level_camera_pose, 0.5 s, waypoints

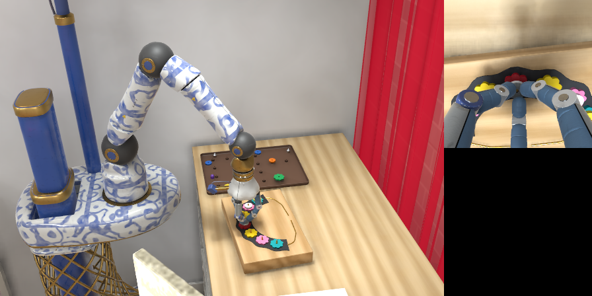R 32 957 1181, 1 100 0, 42 -1 91, 9, tips 0 -12 147, 11 5 147, -11 8 148. Base. Camera 1871, -2 52 86, 100 4 0
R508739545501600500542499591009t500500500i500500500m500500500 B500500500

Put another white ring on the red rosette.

R508740545501600500542499591000t500498498i501501499m500498497
